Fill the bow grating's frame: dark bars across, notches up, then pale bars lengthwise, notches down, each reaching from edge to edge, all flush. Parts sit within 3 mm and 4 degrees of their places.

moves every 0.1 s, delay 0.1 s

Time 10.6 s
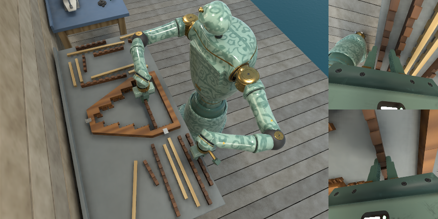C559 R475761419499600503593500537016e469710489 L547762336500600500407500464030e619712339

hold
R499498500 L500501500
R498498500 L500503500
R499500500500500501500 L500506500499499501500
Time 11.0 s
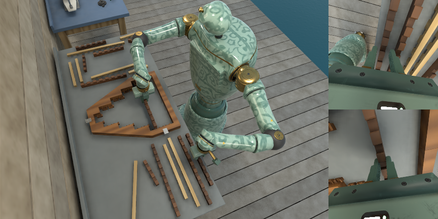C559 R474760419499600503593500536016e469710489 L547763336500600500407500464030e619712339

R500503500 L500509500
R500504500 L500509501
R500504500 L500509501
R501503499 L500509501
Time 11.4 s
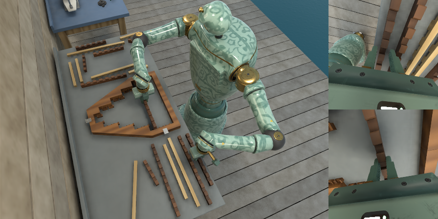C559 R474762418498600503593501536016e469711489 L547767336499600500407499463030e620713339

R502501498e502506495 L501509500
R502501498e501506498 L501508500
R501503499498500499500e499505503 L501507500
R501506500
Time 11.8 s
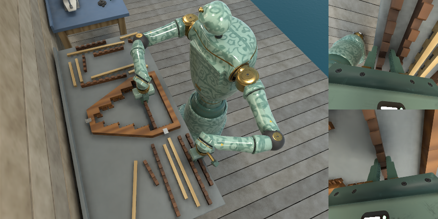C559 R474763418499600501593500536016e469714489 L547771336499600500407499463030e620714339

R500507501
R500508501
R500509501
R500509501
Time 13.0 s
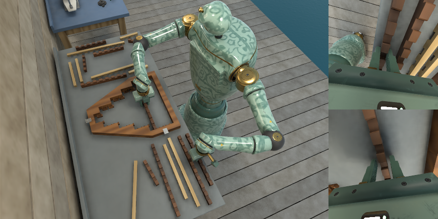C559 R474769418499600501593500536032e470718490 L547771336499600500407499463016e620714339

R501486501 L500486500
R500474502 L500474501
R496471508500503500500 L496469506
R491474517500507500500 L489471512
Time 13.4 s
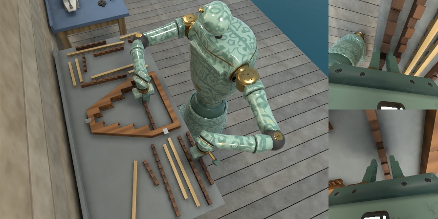C559 R474760419499600501594501535032e468711491 L546762337499600500407499463016e619712338

R482485529500512500500 L479479521
R476495539500516500500 L471487528
R474499543500517499500 L468494530
R474499543500518499500 L468498531e463496500
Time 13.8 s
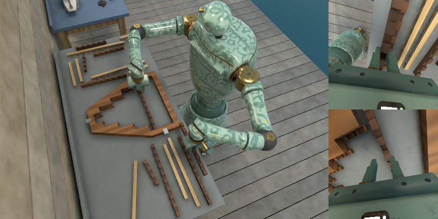C559 R464756435499600500599501513032e464707507 L534755348500600500407500463016e606711337

R474500543501518500500 L469499530
R474500544501518500500e499501540 L469499530
R474500543500518500500 L468500531499501500500
R473500543500518500500 L468499531
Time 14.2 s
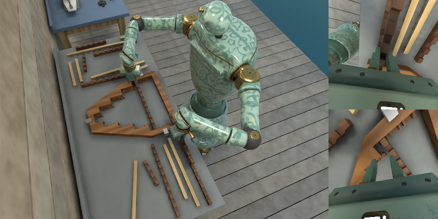C559 R452757454500600500599500485032e464707525 L520755362500600499407500463016e588709339

R473499543500517500500 L469498531
R474499543501517500500 L469499531
R474499543501518500500 L469499531
R474500543500518500500 L469499530
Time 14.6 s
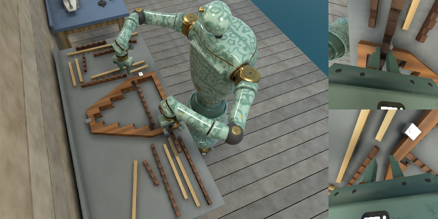C559 R441756474500600501591500459032e467707540 L506755375500600499407500464016e571708345

R474500543500518500500 L469499530
R474499543500518500500 L469499531
R473499543500518501500 L468499531
R473500542501517501500 L469499530
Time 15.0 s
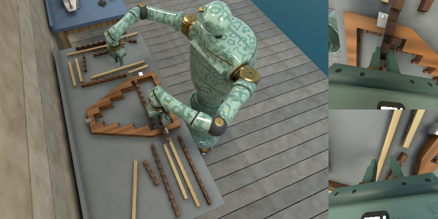C559 R429756493500600500576500435032e471707552 L492755389500600498407500464016e555707355

R474500543501517500500 L469499530
R474499542500518500500 L469499530
R474499543500518501500 L468500531
R474501543500517501500 L469501530
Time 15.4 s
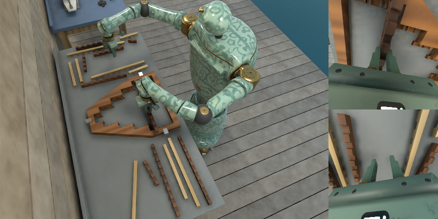C559 R417757512500600500556500417032e473707557 L478755403500600498407500464016e542706369

R476503538500516500500 L473504527
R480505532500514500500 L476507523500500500500
R486507522501509501500 L483510516
R492508514501505501500 L490510510
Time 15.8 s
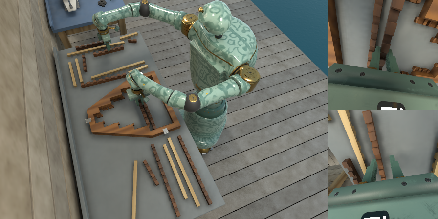C559 R408759527501600500538500407032e474708557 L467758413501600498407500464016e533708384

R497505505 L496506503
R499501501500501501500
hold
R501499500
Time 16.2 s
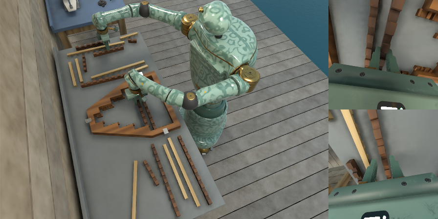C559 R407761528500600500536500407032e474708557 L466760414500600498407499464016e532709386

hold
L501500500
R501500500 L501501500
R501502500 L500504500499499500500
R501505500 L500505500
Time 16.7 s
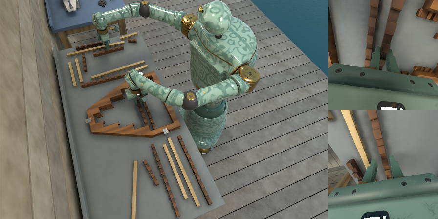C559 R407761528500600501536501407032e474708557 L466761414500600498407499464016e532709386

R501508500500500499500 L501505500499500500500
R501509500 L501503501
R501509499 L499501503
R501510500 L499501503
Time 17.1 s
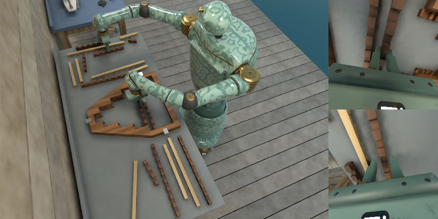C559 R407765528501600501536500407032e473710557 L466763414500600497407499463016e532710387

R501510501 L500503502502500501500
R500509501 L501505502
R500508500 L501506501501500501500
R501506500 L501507500
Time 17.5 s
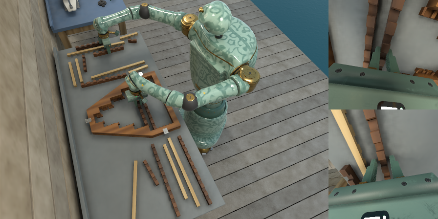C559 R407769528501600501536500407032e473711556 L466765414499600498407499463016e533712385

L501509500501500500500
L500509500
L500509500
L501506500
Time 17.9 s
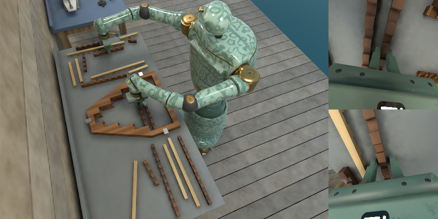C559 R408770528501600501536500407032e474712557 L466768414499600500407499463016e533715385

L500504500
hold
hold
R500499500500500500468 L500501500500500500516
hold
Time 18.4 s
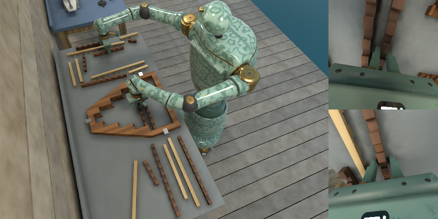C559 R408770528501600501536500407032e474712557 L466770414499600500407499463016e533715386

hold
hold
hold
hold
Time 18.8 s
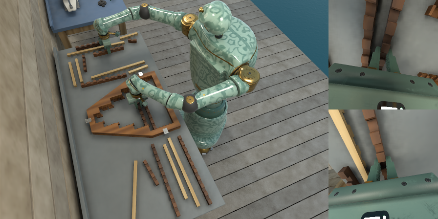C559 R408770528501600501536500407016e474712557 L466770414499600500407499463027e533715386

hold
hold
R501492500 L501492500
R500479500 L501479500
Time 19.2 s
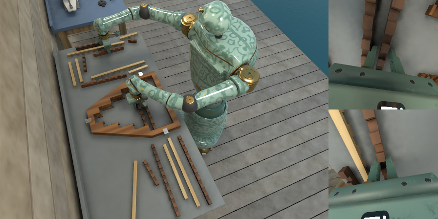C559 R408769528501600501536500407016e474711557 L466769414499600500407499463032e533715385

R503471497500498500500 L503471497
R508470489500496500500 L508471491
R515475477500492500500 L515478482
R522483465501487500500 L523490471
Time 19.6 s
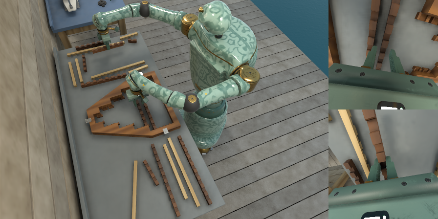C559 R411757523500600500542500409016e474707557 L469757410499600499407499463032e535708379

R526490458501484499500 L528498465
R527496456500483499500 L529500463
R527499456499483499500e494497489 L529500464
R527500457500484499500e493496486 L529501464
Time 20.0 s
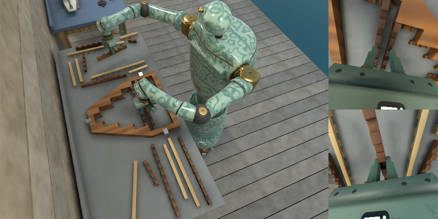C559 R422755504501600501563501422016e472706554 L481757394499600500407499463032e547708363

R528499457500484500500 L529501463
R527500456500483500500 L529500463
R526499457500483499500 L529499464499501500500
R527499457500484499500 L529500465e533505478
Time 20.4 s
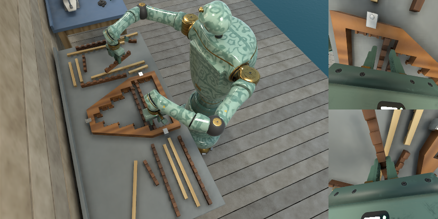C559 R433755484501600502581501441016e468706546 L494757378499600499407499464032e561709350

R527499457500484500500 L529500465e532506481
R527500457500484500500 L529500464
R526499457500484499500 L528499464
R526499457500483499500 L528500465
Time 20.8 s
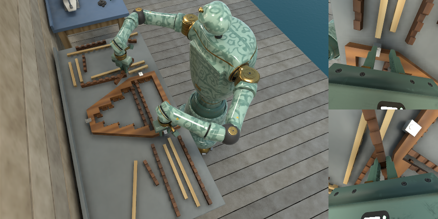C559 R445755465501600503593501463016e465706532 L506757362499600499407499464032e576711343

R526499457500483500500 L529500465
R527499457500484500500 L529500464
R527499458499484500500 L528499464
R526500457499484500500 L528499465
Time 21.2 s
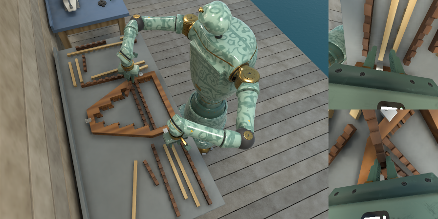C559 R456755445500600503599501488016e463706515 L519757346499600499407499464032e591712338

R526500457500484500500 L529500465
R526499457500484500500 L529500464
R526499457500483500500 L528499464500500500500
R526500458500483500500 L528500466
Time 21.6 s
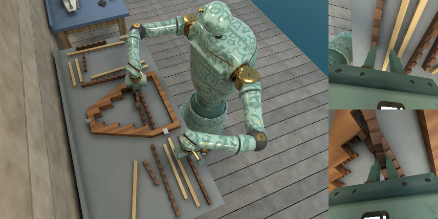C559 R467755426500600504599500513016e467706496 L531757330499600499407499464032e603712337

R525501460499485500500 L527501467
R522502464499487501500 L524503471
R516503472500489501500 L518504478
R510505482500493500500e511509481 L512505486
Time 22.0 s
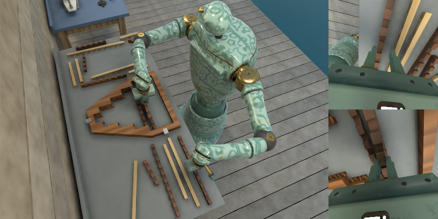C559 R477756410498600504594500534016e474707479 L541758317499600499407499464032e611713337

R505504491499497500500 L507504492
R502502498 L502501498500500500500
hold
R500499501500500500500
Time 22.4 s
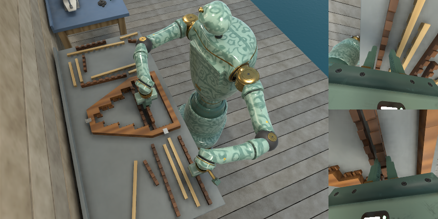C559 R478757407498600504593500536016e475709477 L543760315499600499407499464032e612713338

hold
hold
B503499500
B506497500
B509495500
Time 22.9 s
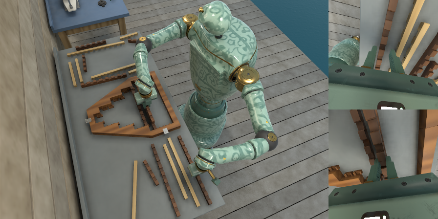C559 R477757407498600504593500536016e474709477 L542760314499600499407499464032e611713337

B512493500
B515492500
B517491499
L500500500 B518491499
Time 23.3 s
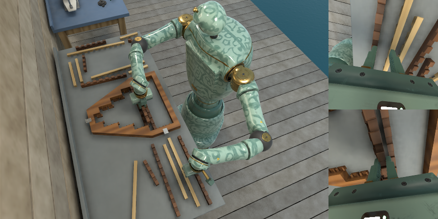C559 R470757407498600504593500536016e467709477 L534760314499600499407499464032e603713337

B520490500
B521489500
B522488500
B522488499
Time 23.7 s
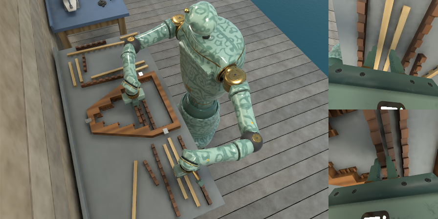C559 R459757406498600504593500536016e456709476 L524760313499600499407499464032e593713336

B522489499
B521489500
B521489500
B519490500
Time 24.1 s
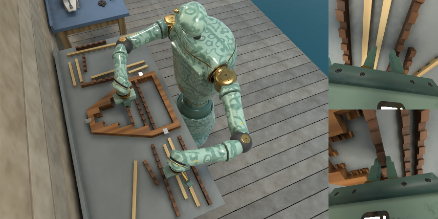C559 R448757406498600504593500536016e445709476 L513760313499600499407499464032e582713336

B517491499
B515492499
B512494500
B509495500
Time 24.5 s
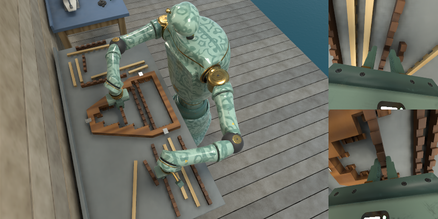C559 R441757405498600504593500536016e438709475 L505760312499600499406499465032e574713335

B507497500
B504498500
hold
hold
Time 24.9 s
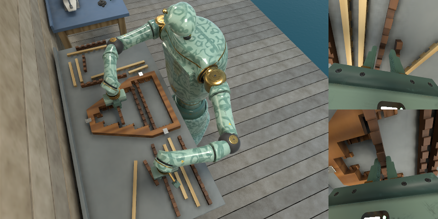C559 R438757405498600504593500536016e436709475 L503760312499600499406499465032e572713335

hold
hold
hold
R501503499 L501502500
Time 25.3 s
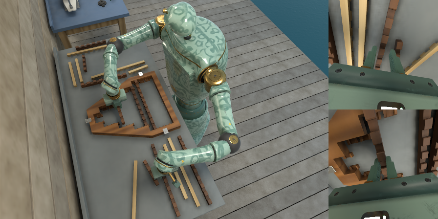C559 R439757405498600504593500536016e436709475 L503760312499600499406499465032e572713335

R501507498 L501504499
R501507499 L501508499
R500505500 L501511499
R500504501501500500500 L501511500
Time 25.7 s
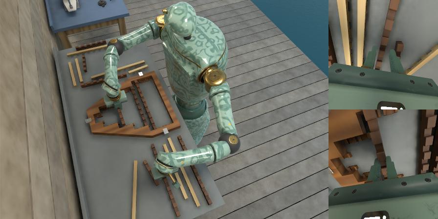C559 R439760405498600504593500536016e436711475 L503763312499600499406499465032e572714335

R501504500 L501511500
R502503498 L500511500
R502501497 L500511500
R501501499498500500500 L500510501
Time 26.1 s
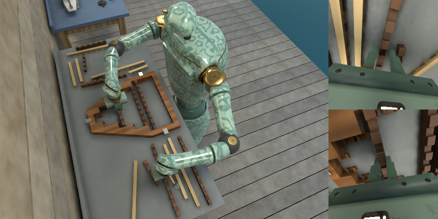C559 R439762404498600505593500536016e437712473 L503769312499600499406499465032e572716335

R501503499497500499500 L501508501
R500505500497500499500 L501504500
R500507501498500499500
R501509501 L500500500
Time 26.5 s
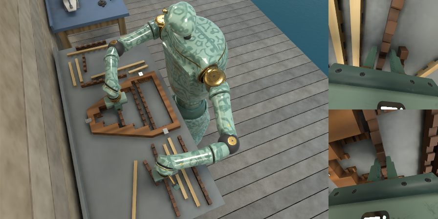C559 R439764404500600501593500536016e436715476 L503771312499600499406499465032e572717335

R501509501
R501509501
R500508501
hold
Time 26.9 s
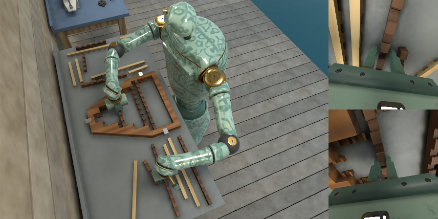C559 R439768404500600501593500536016e436717476 L503771312499600499406499465032e572717335

R500501500
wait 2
R500501501500500500517 L500500500500500499468
hold
L500499500500500500500
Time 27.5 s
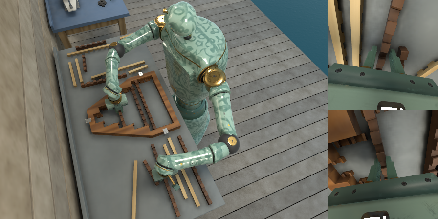C559 R439769404500600501593500536033e436718476 L503771312500600499406500465015e572717335

hold
R501492500 L501491500
R500479500 L501479501
R497472504 L500471505
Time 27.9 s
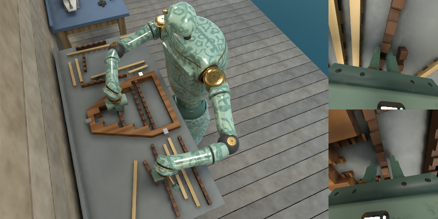C559 R439766404500600501593500536033e436715476 L503769312500600499406500465016e572715335

R493474512 L498469512
R485482522500501500500 L495474524
R477492532 L493483538
R472498539500501500500 L492490546
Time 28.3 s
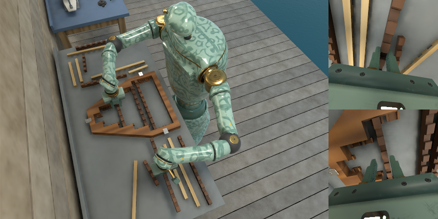C559 R434757411500600501593500536033e431710485 L502757319500600499407499464016e572712335

R470500541500502500500 L492496548
R470500541 L492499548
R471500541501501500500e492505538 L491500548500500500500
R471500541501501500500e494506536 L491500548
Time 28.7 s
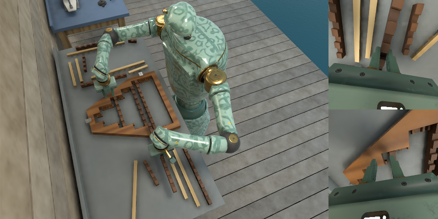C559 R421757429500600500594500534033e425712503 L498755340500600499407499464016e569711335

R470500541 L492500548
R471499541500502500500 L492500548501500499500
R471499541 L491499548
R471500540 L492499548500500500500
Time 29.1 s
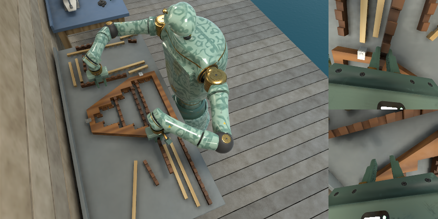C559 R408757448500600500595500532033e424713519 L494755361500600499407500464016e559710335

R470500540501501500500 L492499548
R470499540501502500500 L491500547
R471499540500502500500 L491500547
R471500541 L492499547
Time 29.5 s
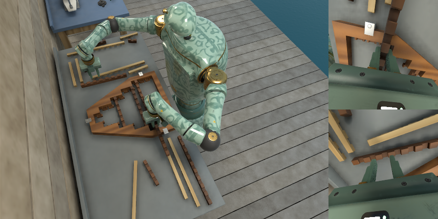C559 R394757465500600501595499530033e426713531 L491755382500600498407500464016e544708337

R470500541500501501500 L492499548500500500500
R470499540 L492499548
R470500540500501500500 L492500547
R472502538500502500500 L492502544501499500500e461499524
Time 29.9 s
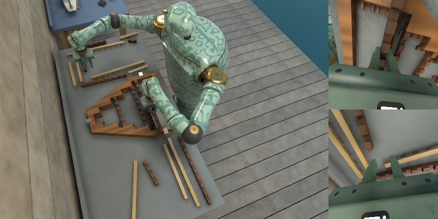C559 R381757484500600500596500529033e428714538 L487755404500600498407500464016e525704346

R476504534 L493506540
R481506527501501501500 L494509531
R488508517 L496511520
R494507508 L499509510
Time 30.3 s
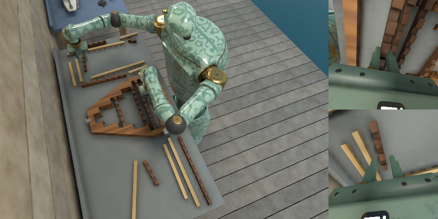C559 R371759498501600501596499527033e428715540 L484759419501600498407500463016e513706354

L500504504500500500500
R500500500
hold
hold
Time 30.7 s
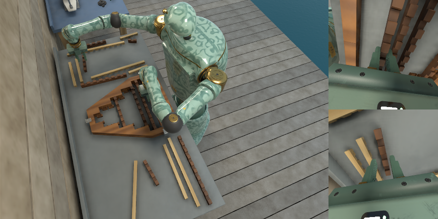C559 R370761499500600501596499527033e428716540 L484761421501600498407500463016e512706355

R501499500
hold
L501499499
hold
hold
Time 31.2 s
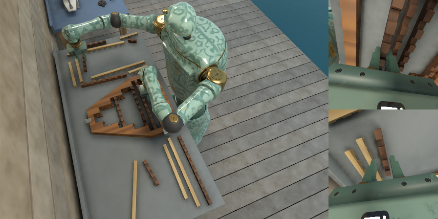C559 R370761499500600501596499527033e428716540 L484760421501600499407500463016e512706355

L501499500
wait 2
R501501500 L501500501
R501504500 L502501502
R502507501 L502503501
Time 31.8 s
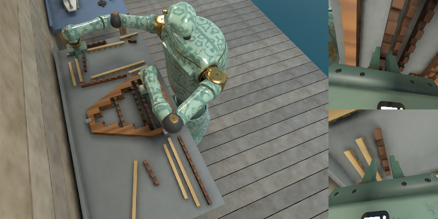C559 R371762499500600501596499527033e429716540 L484761421501600499407500463016e512706355

R502509501 L501504500
R501509500 L501504500
R500509500 L500504501500500499500
R501510500 L500502502
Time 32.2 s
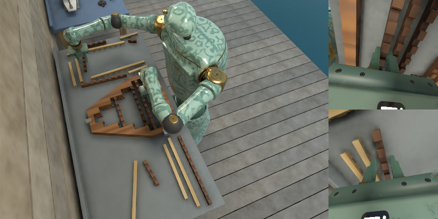C559 R371766499500600501596499527033e429718541 L485763421501600499407501463016e512708355

R501510500 L499501503
R500508500 L500502503500500501500
R500506500 L500503501501500501500
R501504501 L501505500502500501500
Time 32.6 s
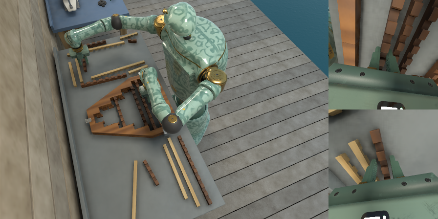C559 R371770499500600501596499527033e429720541 L484764422501600499407500463016e512709355

R500501501 L501507499
L501508499
L501509500
L500509500
